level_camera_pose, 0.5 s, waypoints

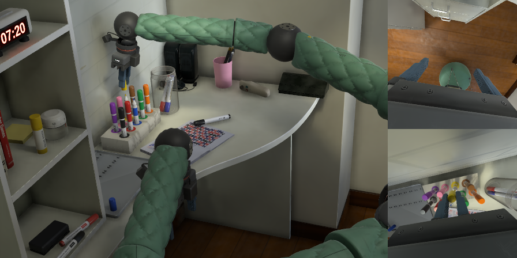R -292 825 1833, -19 98 8, 38 0 92, 18. L -93 903 1168, 0 100 0, 45 0 90, 110. Base. Camera 1768, -3 49 87, 100 7 0
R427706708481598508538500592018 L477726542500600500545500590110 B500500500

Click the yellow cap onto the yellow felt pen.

R427709710481598508539500592000
